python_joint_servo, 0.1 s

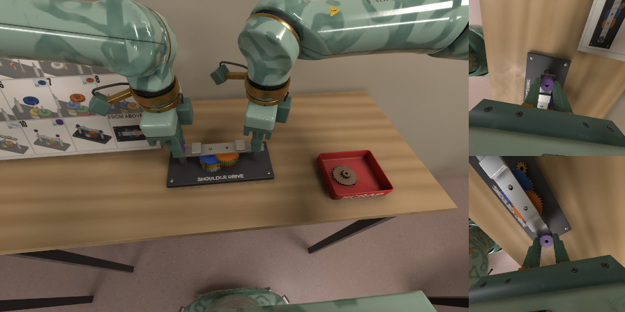R joints 118 27 -98 112 -111 101 -20, 459 -79 83, 0 0 -100, 95 -32 0, 24. L joints 126 28 -107 113 131 -91 16, 458 91 84, 1 0 -100, 100 -3 1, 24. Torso joints 201. Base. Camera 201 -6 402, 57 -5 -82, -9 -100 0
right.servo_j([2.056, 0.479, -1.718, 1.952, -1.945, 1.762, -0.343])
right.gripper.move(0.024)
left.servo_j([2.197, 0.491, -1.875, 1.981, 2.288, -1.590, 0.282])
left.gripper.move(0.024)
torso.move(0.201)
base.move(0.000, 0.000, 0.000)

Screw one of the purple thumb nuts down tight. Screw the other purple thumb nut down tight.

right.servo_j([2.020, 0.482, -1.674, 1.947, -1.986, 1.811, 0.108])
right.gripper.move(0.015)
left.servo_j([2.112, 0.514, -1.779, 1.984, 2.279, -1.691, -0.134])
left.gripper.move(0.014)
